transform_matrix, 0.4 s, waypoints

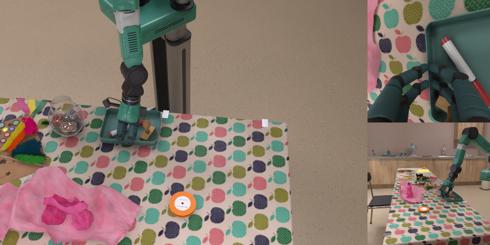R 382 415 30, 33 15 -93, -67 -66 -34, 0, tips 18 -8 147, 18 7 146, -18 10 147, -18 -6 146. Camera 723 1180 1099, -39 -51 -77, -79 61 -1
matrix: 0.667 -0.668 0.330 0.382 -0.736 -0.660 0.151 0.415 0.117 -0.344 -0.932 0.030; gripper: 0.000; thumb: 0.018 -0.008 0.147; index: 0.018 0.007 0.146; middle: -0.018 0.010 0.147; ring: -0.018 -0.006 0.146

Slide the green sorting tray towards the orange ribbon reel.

matrix: 0.666 -0.669 0.331 0.371 -0.737 -0.658 0.152 0.484 0.116 -0.346 -0.931 0.030; thumb: 0.018 0.000 0.144; index: 0.018 0.002 0.144; middle: -0.018 0.001 0.143; ring: -0.018 -0.002 0.144
